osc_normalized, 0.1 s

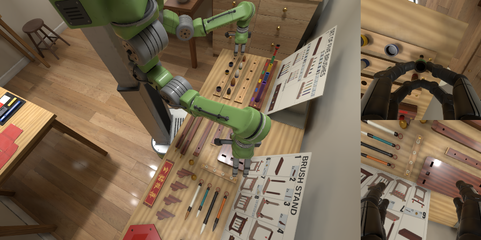R 383 -446 178, 0 0 -100, 0 100 0, 126, tips 18 -74 147, 18 74 147, -18 74 147, -18 -74 147. L 458 240 54, 1 0 -100, 12 99 0, 15, tips 19 14 145, 18 -16 146, -18 -4 142, -18 5 142. Base. Camera 279 -664 866, -16 47 -87, 99 7 -15

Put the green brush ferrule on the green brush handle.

[0.000, 0.000, 0.000, 0.000, 0.000, 0.000, -1.00, 0.000, 0.000, 0.000, 0.000, 0.000, 0.000, 0.000, 0.000, 0.000, 0.000, 0.000, 0.000, 0.041, -0.036, 0.109, 0.002, 0.003, -0.014, 1.00, 0.000, 0.000, 0.000, 0.000, 0.000, 0.000, 0.000, 0.000, 0.000, 0.000, 0.000, 0.000, 0.000, 0.000, 0.000]
